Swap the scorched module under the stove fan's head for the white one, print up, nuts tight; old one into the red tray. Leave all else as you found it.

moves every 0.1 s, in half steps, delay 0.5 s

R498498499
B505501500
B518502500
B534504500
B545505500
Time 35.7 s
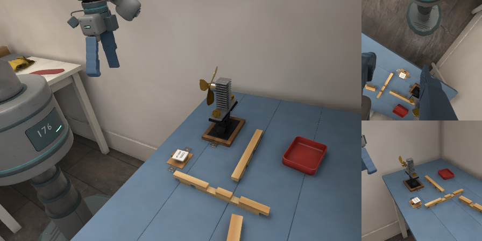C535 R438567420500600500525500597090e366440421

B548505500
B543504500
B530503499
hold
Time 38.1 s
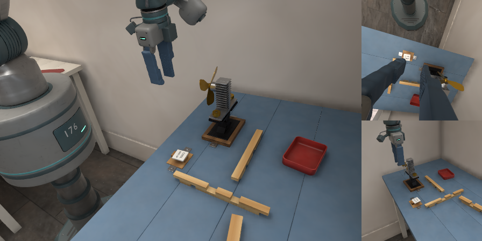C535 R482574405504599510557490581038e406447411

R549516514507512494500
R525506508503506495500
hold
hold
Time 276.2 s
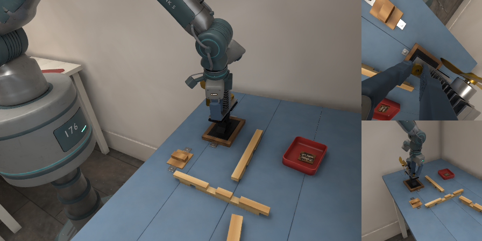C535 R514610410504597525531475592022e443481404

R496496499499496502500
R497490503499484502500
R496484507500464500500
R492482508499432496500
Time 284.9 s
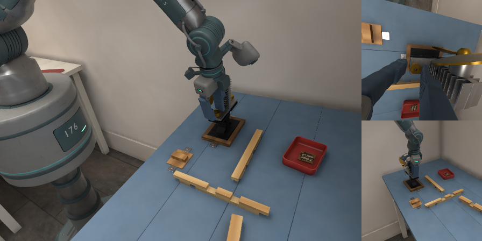C535 R515608410510597523560475576035e441478405

R486500493500388500500
R487504491500388500500
R489506489500392500500
R493510489500418500500
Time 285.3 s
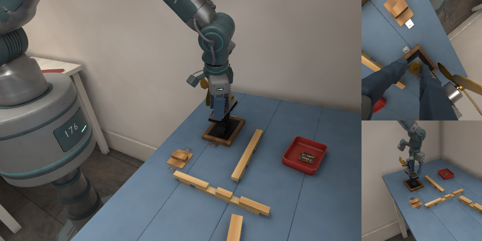C535 R512607411496597524485476596035e444481405

R496512493500448500475
R499508496498476501500
hold
R498498501500500500500
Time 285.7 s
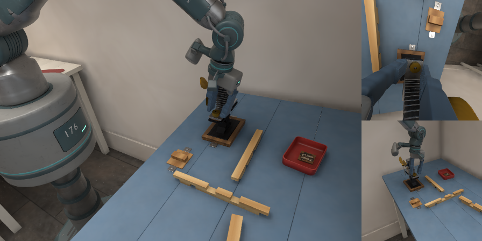C535 R509608410480597514419476554035e447486408

hold
hold
R498498501500506500500
R499498502500534500500
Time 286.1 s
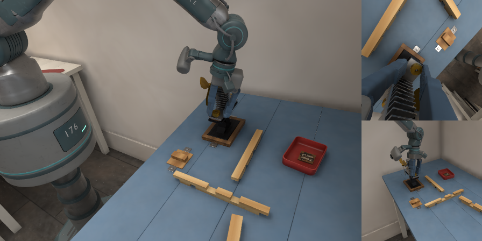C535 R509610408476597504404476514034e449489410

R502498506500566500500
R504498507500594500500
R506496509500610500500
R508496506500618500500
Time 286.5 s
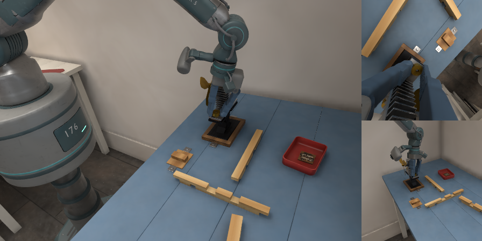C535 R509610408476597504404475514023e449490411

R509496504500620500500
R509496502499620504500
R508496500500620508500
R507496496503620510500
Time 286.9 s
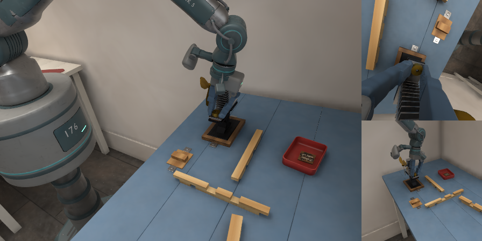C535 R510610410480597513419476553023e448489408

R507496494505616509500
R504496493503602505500
R502496493501584502512
R499496496501548502500
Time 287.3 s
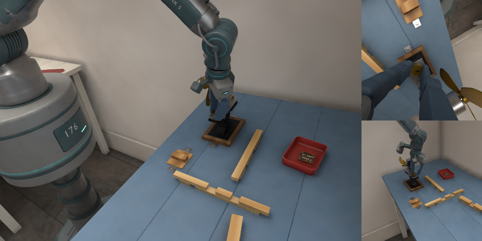C535 R512610411496597524488476596023e445484405

R498496499501518502500
R496498499500502500500
R496496499500496500500
R497490503500484500500
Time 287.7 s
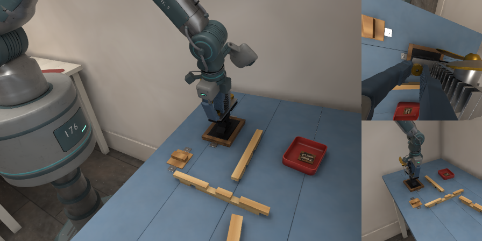C535 R515611410511597523564475573022e442479404

R497484505500464500500
R494482508497432497500
R488486508497404495500
R486492508498392494500
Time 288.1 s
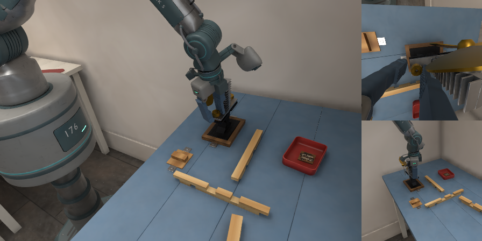C535 R515610409515597520578476557035e441478405

R485496504498390494500
R484498500500388494500
R483498498501388496500
R482498496501388498500
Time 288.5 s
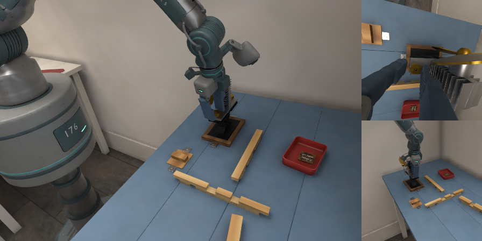C535 R515608410510597523560476576035e441478405

R484498494502388499500
R485502492500388500500
R489508489500392500500
R495512489500418500500
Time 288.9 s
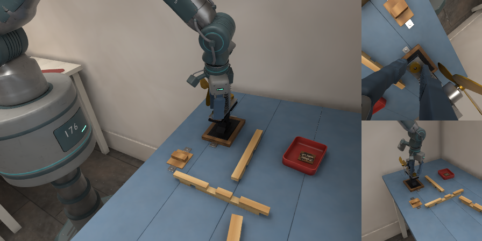C535 R512607411495597524485476596035e444482405

R498514492498448501475
R499506496498476501500
hold
hold
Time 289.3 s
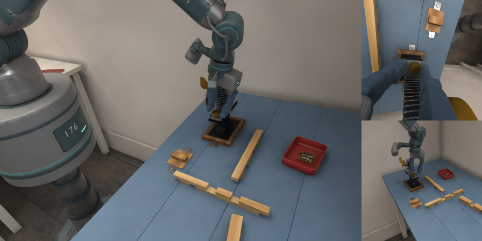C535 R509608410480597514419476553035e447486408

hold
hold
R498498501500506500500
R499498502500532500500
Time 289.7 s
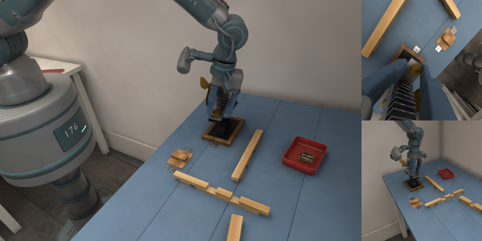C535 R509610408476597504404476514034e449489410

R502498506500566500500
R504498507500594500500
R506498509500610500500
R508498506500620500500
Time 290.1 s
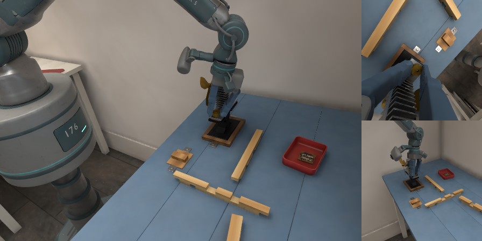C535 R509610408476597504404475514023e449490411

R509498504500622500500
R509498502499620504500
R508498500500618508500
R507498496503618510500
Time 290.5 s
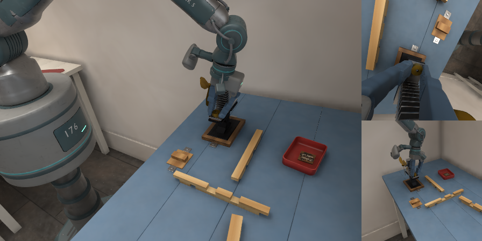C535 R510610410479597513418476553022e448489408

R507496494505616509500
R504496493503602505500
R502496493501582502512
R499496496500548500500
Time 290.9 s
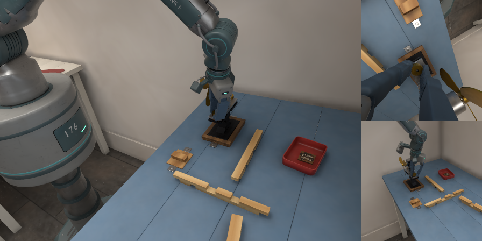C535 R512610411496597524488476596022e445484405

R498496499500518500500
hold
hold
hold
